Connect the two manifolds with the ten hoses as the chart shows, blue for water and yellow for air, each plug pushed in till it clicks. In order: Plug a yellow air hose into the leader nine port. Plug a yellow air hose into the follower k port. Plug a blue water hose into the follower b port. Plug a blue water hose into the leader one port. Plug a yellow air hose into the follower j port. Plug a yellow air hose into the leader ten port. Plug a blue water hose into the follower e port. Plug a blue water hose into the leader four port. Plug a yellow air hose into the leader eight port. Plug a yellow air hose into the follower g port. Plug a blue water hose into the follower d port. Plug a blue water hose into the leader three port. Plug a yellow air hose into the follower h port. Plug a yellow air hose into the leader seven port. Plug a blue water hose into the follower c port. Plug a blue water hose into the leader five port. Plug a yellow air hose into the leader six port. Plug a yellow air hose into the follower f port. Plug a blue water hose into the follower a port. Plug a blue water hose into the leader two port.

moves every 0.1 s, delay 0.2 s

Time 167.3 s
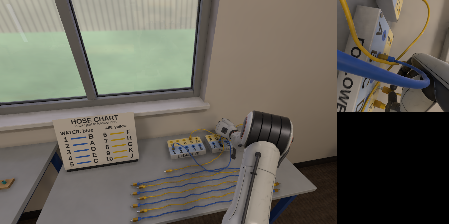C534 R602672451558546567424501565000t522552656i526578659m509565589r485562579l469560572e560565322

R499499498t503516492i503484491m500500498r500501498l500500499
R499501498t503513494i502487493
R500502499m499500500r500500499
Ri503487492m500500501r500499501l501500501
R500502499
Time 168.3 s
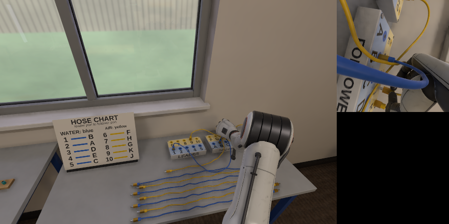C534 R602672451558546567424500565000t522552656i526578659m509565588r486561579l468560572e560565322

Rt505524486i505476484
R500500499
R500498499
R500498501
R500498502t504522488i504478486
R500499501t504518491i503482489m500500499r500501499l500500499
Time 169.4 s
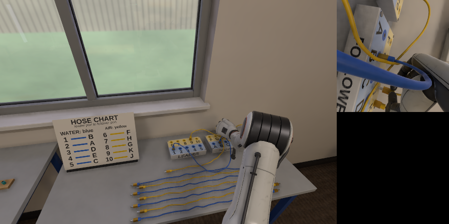C534 R602672451558546567424501565000t522552656i526578659m509565587r486562578l468560571e560565322

R499505498t504520489i501480487
Rt505522488i497479486
Rt507524487i503476484
hold
Ri505476484
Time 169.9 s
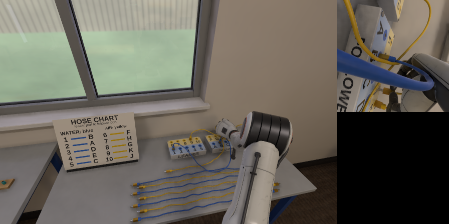C534 R602673452558546567424501565000t520552656i527578659m509565588r486562579l468560572e560566322

R500501498
R500497498
R500494499501500502500
R499493499502500507500t506522488i505478486
R500495499503500510500t505517491i504483489m500500499r499500499l501500499
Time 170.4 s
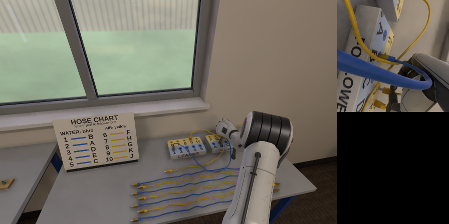C534 R602672451558546567424501565000t522552656i526578659m509565588r486562579l468560572e560565322

R500500499502500507500t504513494i503487492
R500504499t504514493i503486491
R500504499501500500500t504513494i503487493
R500503498i503487492m500500501l500500501
Rt504516492i503485491
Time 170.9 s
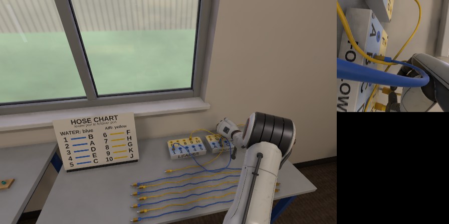C534 R601672451553550568425491565000t522552656i526577659m509565587r485562578l468560571e561566322

Rt504518491i502482489r500500501l501500501
Rt504520489i502480487
R500504498t504522488i502478486
Rt505524486i503476484
R500501499
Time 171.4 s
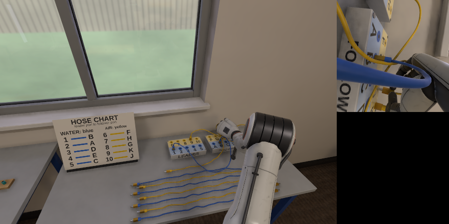C534 R602672451553550569425490565000t522552656i527578659m509565588r485562579l468560572e562566322

R500499499
R500497499
R500493499t505524487
R499488499t504520490i503480488r500500499
R499484499t504515492i502485490m500500498r500501498l500500499
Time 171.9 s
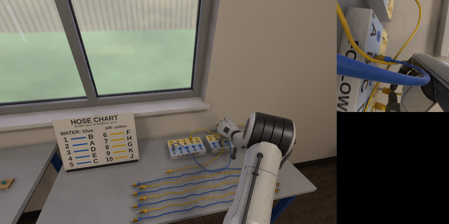C534 R602672451553550569425490565000t522552656i527578659m509565588r485562579l468560572e561566322

R499480499t504513494i502487492m500500499
R500477499i503486492r500500499
R500477499i503487492m500500501l501500501
R500480499r500499501
R500488500
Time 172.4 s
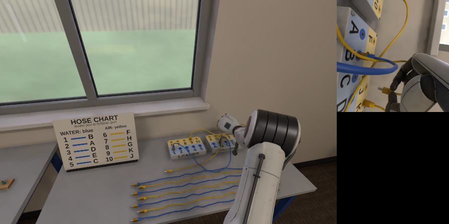C534 R601663451553550569425490565000t522552656i526577659m509565587r485562578l468560571e560562318

Rt503514493i502486492m500500501
R499499499t503515493i502485491
Rt503513494i502487492
R499502498500500499500
R499513498501500496500
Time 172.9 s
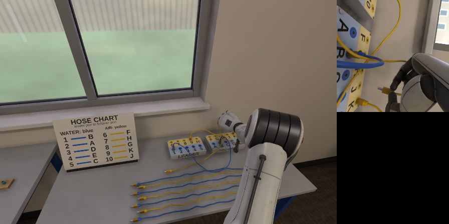C534 R602658451553550569425491565000t523552656i526577659m509565589r486561579l468560572e559560316

R499523498502500493500
R499526498502500494500t503515493i502485491
R499523498501500496500t503513494i502487492
R499516498i502487492
R499509498
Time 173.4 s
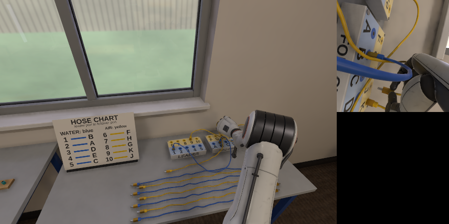C534 R602668451557544570424495565000t523552656i526577659m509565589r486561579l468560572e560563320

R499505498t503514493
R499505498t503513493
hold
Rt504516492i503484490
Rt504518491i503482489
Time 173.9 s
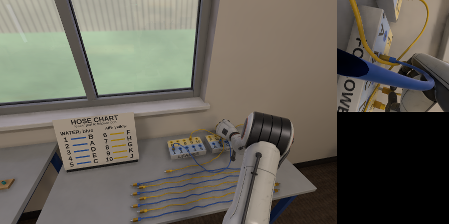C534 R602672451557543570424496565000t523552656i526578659m509565589r486561579l468560572e561566322

Rt503520489i502480487
Rt504523488i501478485
Rt505524487i503477484
Ri504476484
R499500499
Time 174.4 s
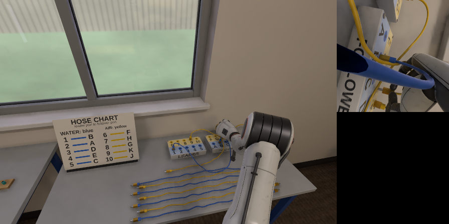C534 R602672451557543570424496565000t522552656i526578659m509565589r486561579l468560572e561566322

R499496499
R499493500501500502500
R500493501502500506500t505522489i504479486
R501498500502500508500t504517491i503483489m500500498r500501498l500500499
R501502499t503513494i502487492
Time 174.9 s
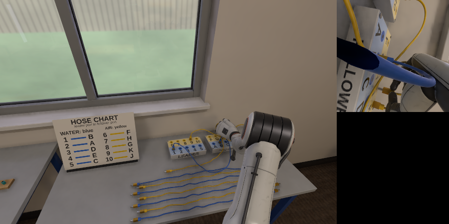C534 R601671451556544570424494565000t522552656i526578659m509565589r486561579l468560572e560566322

R500503499m500500499r500501499l501500500
R500503499m500500501
R500503499
Rt504515493i503485491r500499501
Rt504517491i504483489
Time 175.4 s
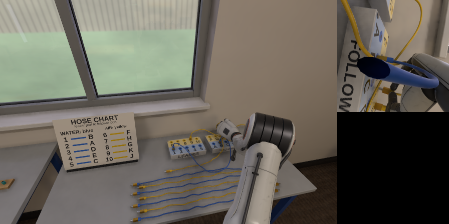C534 R601672451553547571425488565000t522552656i526578659m509565588r486562578l468560571e562567322

Rt504519490i504481488
Rt505521488i505479486
R499501498t505524487i505476484m500499501
R499497498
R499494499499500498500
R499495499498500494500
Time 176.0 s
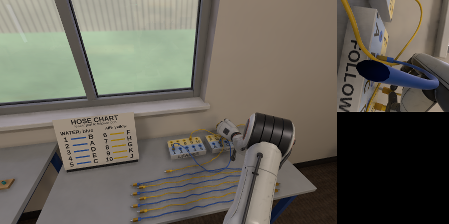C534 R601672451553547571425488565000t522552656i526578659m509564588r486561579l469560572e562567322

R499498499497500492500t504519490i503481488m500501499r499501499
R499502499498500494500t504515492i503485490m500501498r499501498l500501499
R499503499t503513494i502487492m500501499
R499504498r500500499l501500500
R499505498t502515492i499485490m500500501r500500501l501499501
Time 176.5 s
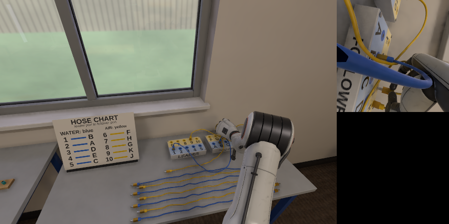C534 R601671451557544569424497565000t523552656i529578659m509564588r485562578l468560571e560566322

Rt503517491i501482489
Rt504519490i503480488
Rt505522489i504479486
Rt505523487i504477484
Rt505524486i504476483
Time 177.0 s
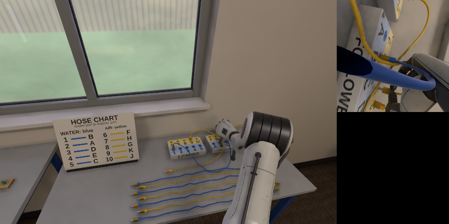C534 R601672451557544569424497565000t522552656i527578659m509565588r485562579l468560572e560566322

hold
hold
R499500499
R499497499
R499497498
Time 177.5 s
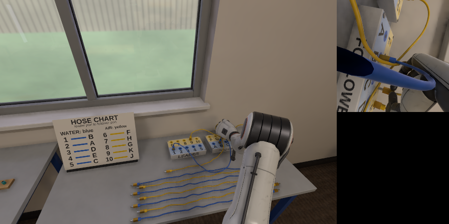C534 R601672451557544569424497565000t522552656i526578659m509565588r485562579l468560572e560566322

Rt505521489i504479487
R500500497t504516492i503483490m500500499r500501498l500501499
R500501498t503513494i502487492r500500499
R500502498t503513494l501500500
R500503499t503515492i498485490m500500501
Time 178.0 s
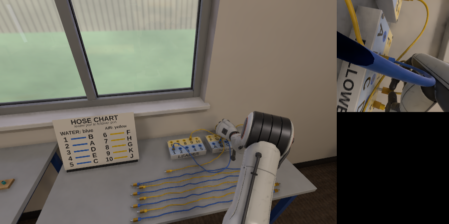C534 R601672451557544569424497565000t523552656i531578659m509565588r486562578l468560571e560566322

R499502499t504517491i503483489r500500501l501499501
R499503499t505520490i504481488
Rt505521489i504479486
Rt505524487i502477484
Ri504476484
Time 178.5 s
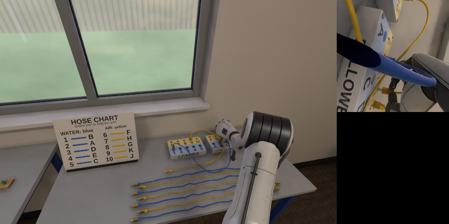C534 R601672451557544569424497565000t522552656i528578659m509565588r486562579l468559572e560566322

R499503499
hold
hold
R499501499
R499500499
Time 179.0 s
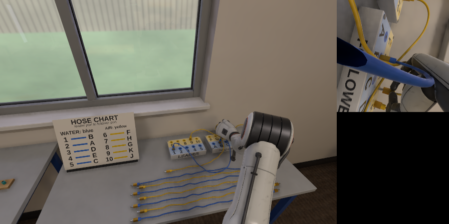C534 R601672451557544569424497565000t521552656i526578659m509565588r486562579l468559572e560566322

R499497500
R500494500
R500489499t505523488i505478485
R500485498t505519490i504482488m500500499r499500499
R499480499t504514493i503486491m500500498r499501498l500501499
R499477500t504513494i503487492m500500499r500500499
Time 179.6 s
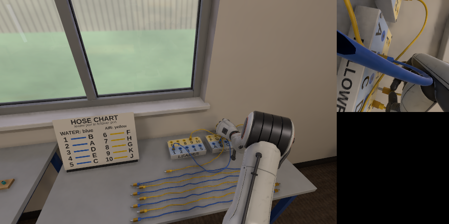C534 R601670450557544569424498565000t522552656i526578659m509565588r486562579l468559572e560565321

R499476499m500500501l501500500
R500478499
R500486499t503514493i502486491r500500501l501499501
hold
hold
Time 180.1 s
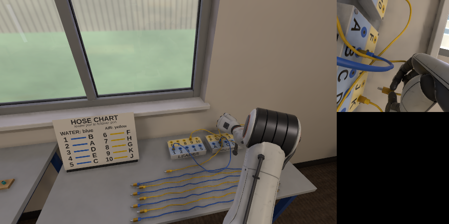C534 R601659450557544569424497565000t523552656i527577659m509565588r486562578l468560571e558559316

R502487498501500499500t503513493i502487492
R504475495501498498500
R507471490501493494500t504514493i503486492
R510476487500489490500
R513479486500488488500t504517492i504484491m500499501
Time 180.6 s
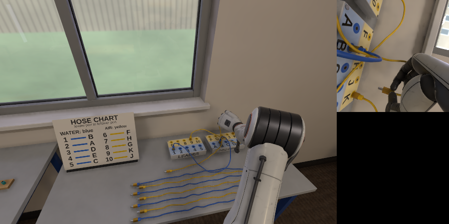C534 R602653450557542570423498564000t522552656i526577658m509565588r486562579l468559572e557557313

R514483485499488487500t504519490i503482489
R515488484497487487500t503521489i499480487
R516490484496487488500t505522488
R516493484496487488500t507523487i502476483
R515496483495487488500
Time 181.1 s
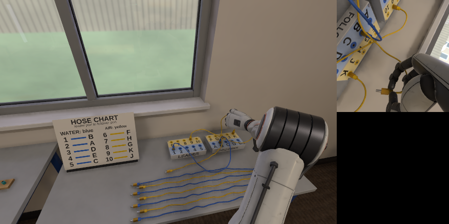C534 R608642443548531582412518545000t521553656i530577659m509564589r486562579l468559572e560553306

R514498484494488488500
R514498485494488489500t507523487
R514499486493488489500
R513500486492489488500
R512500487492489488500
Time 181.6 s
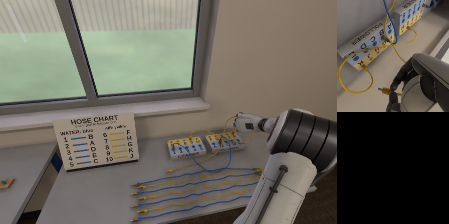C534 R615640436536529589411539524000t520553656i526578660m510564589r486562579l468559572e564553303

R512499487492489488500
R512499487491490489500
R512500487491490488500
R511501488490490488500t506523487i506475481
R511501489490490488500
